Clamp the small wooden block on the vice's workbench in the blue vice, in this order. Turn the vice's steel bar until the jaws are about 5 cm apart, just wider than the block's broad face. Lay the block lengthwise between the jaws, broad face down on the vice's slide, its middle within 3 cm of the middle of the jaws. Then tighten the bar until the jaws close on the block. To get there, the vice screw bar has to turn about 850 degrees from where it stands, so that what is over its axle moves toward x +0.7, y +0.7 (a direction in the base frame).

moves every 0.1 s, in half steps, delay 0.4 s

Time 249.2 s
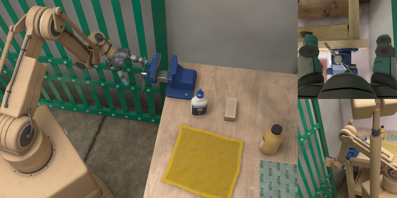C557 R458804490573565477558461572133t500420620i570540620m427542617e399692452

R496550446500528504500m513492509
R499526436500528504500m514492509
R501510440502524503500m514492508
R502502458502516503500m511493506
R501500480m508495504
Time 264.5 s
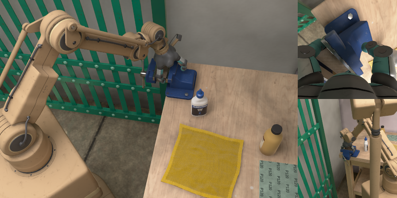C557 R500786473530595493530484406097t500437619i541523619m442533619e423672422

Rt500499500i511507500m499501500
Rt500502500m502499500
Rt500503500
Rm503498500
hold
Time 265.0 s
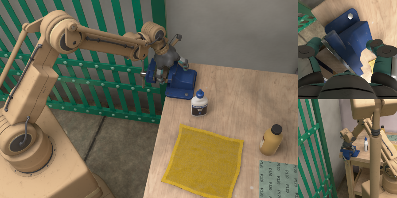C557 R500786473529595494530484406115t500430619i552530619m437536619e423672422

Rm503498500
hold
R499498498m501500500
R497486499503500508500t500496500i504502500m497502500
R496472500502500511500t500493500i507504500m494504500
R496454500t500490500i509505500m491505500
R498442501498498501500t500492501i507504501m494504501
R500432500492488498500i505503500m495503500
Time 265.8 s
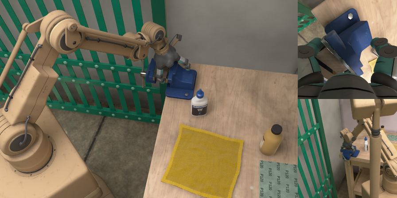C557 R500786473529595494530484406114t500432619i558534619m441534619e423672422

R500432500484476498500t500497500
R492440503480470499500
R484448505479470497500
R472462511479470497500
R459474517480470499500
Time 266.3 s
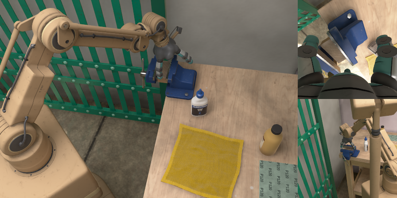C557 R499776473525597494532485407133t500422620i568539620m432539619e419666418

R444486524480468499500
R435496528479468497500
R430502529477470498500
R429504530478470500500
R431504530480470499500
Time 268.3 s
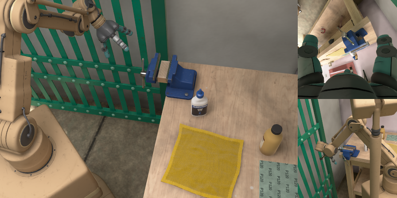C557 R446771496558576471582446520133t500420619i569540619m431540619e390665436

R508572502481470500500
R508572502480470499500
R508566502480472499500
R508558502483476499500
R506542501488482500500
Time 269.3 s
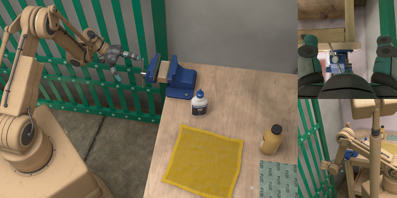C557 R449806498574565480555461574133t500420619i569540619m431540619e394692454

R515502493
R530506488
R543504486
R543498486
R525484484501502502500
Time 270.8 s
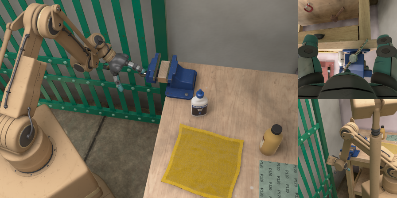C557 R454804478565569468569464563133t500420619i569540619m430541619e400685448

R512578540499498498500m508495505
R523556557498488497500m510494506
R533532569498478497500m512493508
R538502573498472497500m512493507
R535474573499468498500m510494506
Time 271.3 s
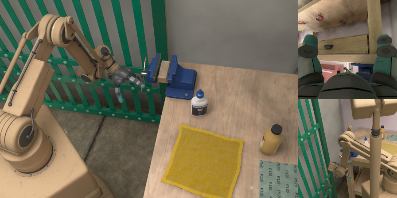C557 R454824476560568458577464552133t500420619i569540619m423545615e404703455

R526446559497466499500
R512426540497470499500
R499414517499478498500m498501499
R487410499500486500500m495503497
R481418474501496502500m492505496
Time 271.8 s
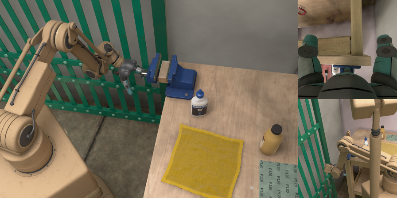C557 R462826493570565471563461567133t500420619i569540619m437537623e403713458

R481430453501506502500m490506494
R481454434500516504500m488507493
R480480425502524506500m487508492
R478508426503530505500m488507491
R478532433502534503500m489506491
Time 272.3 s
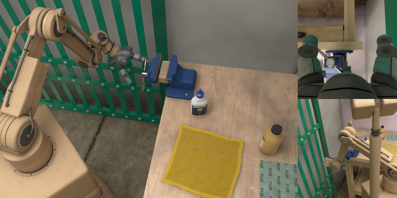C557 R460805494573566480555462575132t500420619i569540619m440534625e400693452

R482558447502532503500m492505492
R490576463503528501500
R500588486502522499500m500500499
R506592506500514500500m504498503
R511582531499502498500m508495507
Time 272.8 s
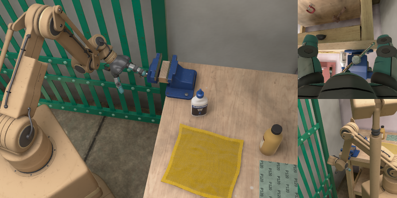C557 R455805476563569465572465560133t500420619i569540619m427542616e401686448

R517566551499492498500m511494509
R526540566499482498500m513492510
R536516574498474497500m514492510
R536488574496468498500m514492509
R533460569494464499500m512493507
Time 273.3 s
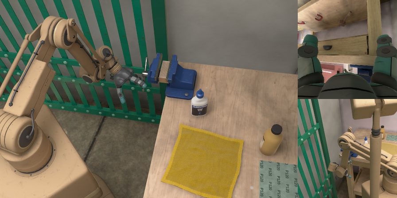C557 R456826477561568458577463552133t500420619i569540619m420546611e405706456

R520434549497468499500
R509418528499474498500m501499501
R494412506500482500500m497502499
R484412486498490501500m493504498
R479428461499500503500m491505497
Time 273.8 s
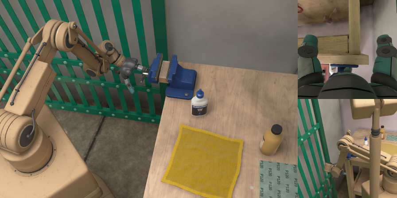C557 R464824495572564473561462569133t500420619i569540619m438536623e404712458

R480448444502510503500m490506496
R484470442502516503500m491505495
R488484453502516503500m491505495
R494494473501510502500m492505495
Rm493504496
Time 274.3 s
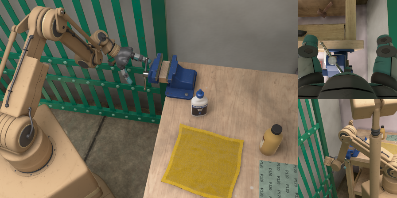C557 R461803492572566479555463575133t500420619i569540619m437536623e401691451

Rm497502498
Rm501499501
Rm503498502
hold
R497502492500504500500
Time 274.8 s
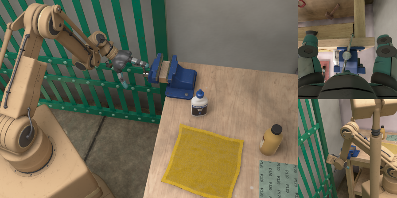C557 R459800483569567474562463569133t500420619i569540619m427542618e401685448

R491504479501510502500
R486516464502518503500
R483532449502526503500m502499501
R486552452502528503500
R492570465504526502500m505497502
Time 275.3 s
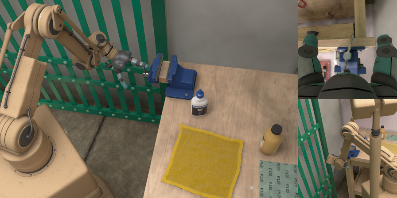C557 R459801483569567473563463568133t500420619i569540619m429541619e401685448

R497582485503522501500m506496503
R501588502500514500500m508495504
R508580523499504498500m509495505
R515566545501496497500m511494506
R524544559501486497500m511494506
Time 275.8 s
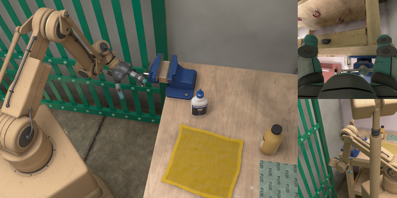C557 R456813473560569461576464554133t500420619i569540619m425543616e404692451

R532522568498478497500m511494506
R535496568496472498500m510494506
R531472566496468498500
R523448554498468497500
R514430536499472498500m500500499
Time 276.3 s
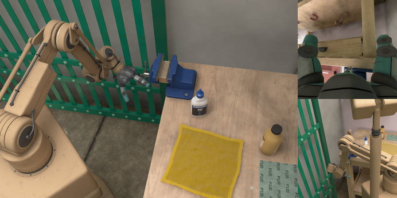C557 R460829483564567462573462556133t500420619i569540619m429541619e405712457

R502420518500478500500m496502498
R490414499500486500500m493504496
R481418479499494503500m489506495
R480430458499504503500m488507495
R484450442502514503500m488507494
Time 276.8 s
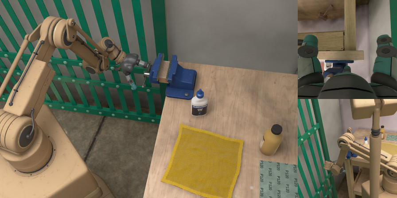C557 R465818496573564478556461573131t500420619i569540619m442534625e404707456

R483472433502520503500m489507494
R480498429503526505500m492505495
R479522435503530505500
R482544443502532503500m495503496
R488562455501530502500
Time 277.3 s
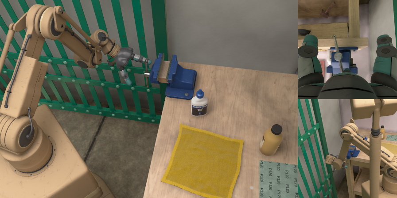C557 R462801489572566478557463573133t500420619i569540619m433539621e401687449

R495576474501524502500m500500499
R501584494501518502500m502499501
R505576511502512499500m504498502
R508558523502504499500m506497502
R507538526500498500500m506497502
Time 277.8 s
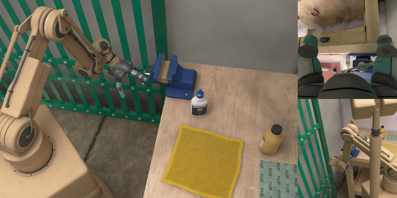C557 R457810473561569462575464555133t500420619i569540619m425544616e404690450

R508522523500496500500m506497501
R505512516500496500500m505497501
R501504509
Rm502499502
R500500500
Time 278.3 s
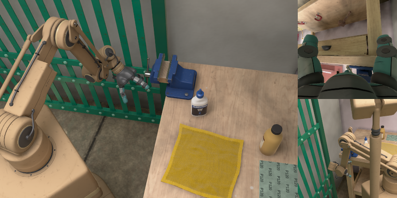C557 R459825477560568458578464551133t500420619i569540619m429541618e407707455

Rm501499502
hold
hold
hold
R503502501
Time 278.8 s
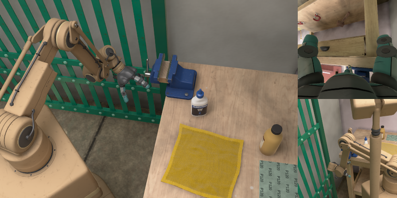C557 R459826478560568459577463552133t500420619i569540619m431540619e406709456

hold
Rm501499501
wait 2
R502502503
R504504507500498500500
R505506508500496500500
R505508508498496501500
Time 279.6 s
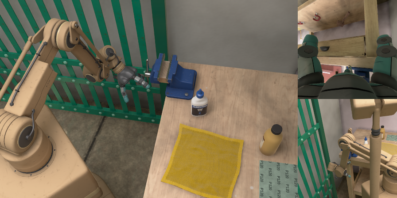C557 R459827478561568459577463552133t500420619i569540619m431540619e406709456

R507506510498496501500
R507506510
R507506510498494501500
R508506512
R510506512499494503500
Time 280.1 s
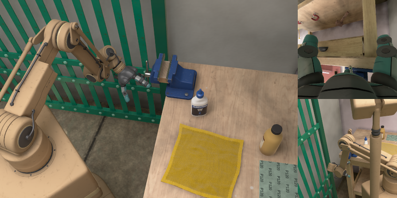C557 R460828480562567459576463554133t500420619i569540619m430540619e406711456

R511506514498492504500m503498502
R511506517495490503500
R512506518
R501502502499500503500m505497503
hold
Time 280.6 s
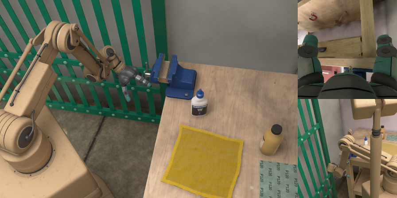C557 R461829482564567461574460554133t500420619i569540619m429541619e406712457

R502500499m505497503
hold
R503500501m504498502
hold
R500498496
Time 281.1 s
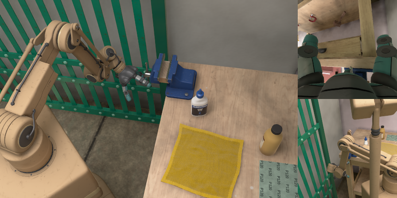C557 R461829482564566462574458552133t500420619i569540619m430540619e406713457

R495494484
R477490484m502499501
R449488495m499501499
R427482509m497502498
R423470517
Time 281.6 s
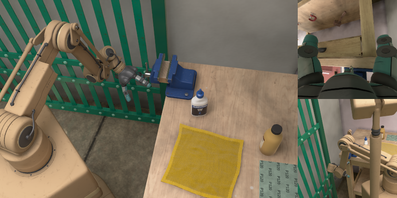C557 R461828481564567462574459553133t500420619i569540619m432539621e406712457

R435464514
R455470508
R474484505
R491494504
R498498501
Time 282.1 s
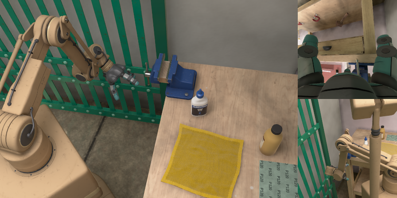C557 R445823482564567462574460554133t500420619i569540619m431540620e398706458

hold
hold
hold
hold
hold
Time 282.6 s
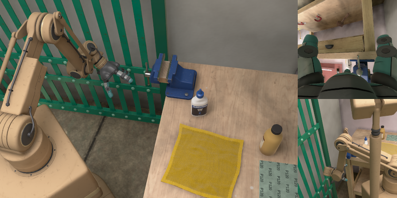C557 R441820483564567462574460554133t500420619i569540619m430540619e394702458

hold
hold
hold
hold
hold
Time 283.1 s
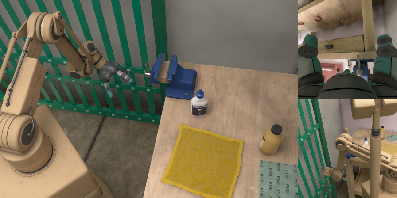C557 R441820483564567462574460554133t500420619i569540619m430540619e394702458

done
